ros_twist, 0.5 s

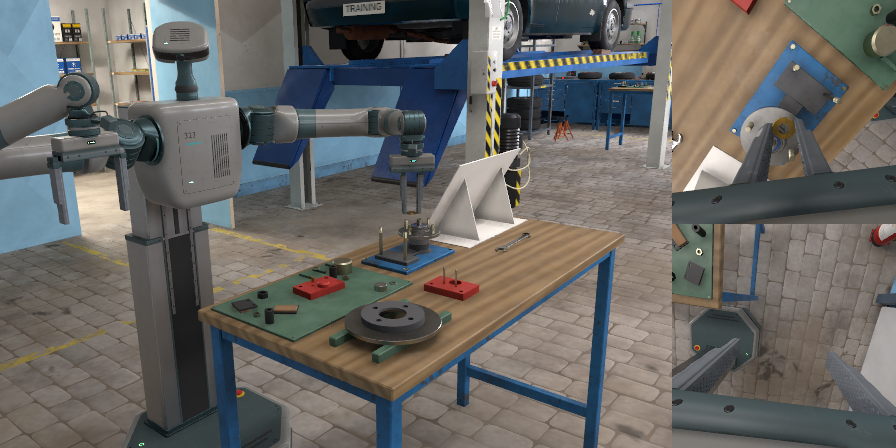R 325 -455 297, 0 0 -100, 0 -100 0, 128. L 532 431 148, 0 -1 -100, -71 -71 0, 33. Base. Camera 1610 -1095 621, -65 71 -27, 75 67 -3

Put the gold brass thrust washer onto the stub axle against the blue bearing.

right_twist: {linear: {x: 0.000, y: 0.000, z: 0.000}, angular: {x: 0.00, y: 0.00, z: 0.00}}
right_gripper: {position: 0.128}
left_twist: {linear: {x: -0.009, y: 0.062, z: -0.039}, angular: {x: 0.00, y: 0.00, z: 0.00}}
left_gripper: {position: 0.024}
cmd_vel: {linear: {x: 0.000, y: 0.000}, angular: {z: 0.000}}
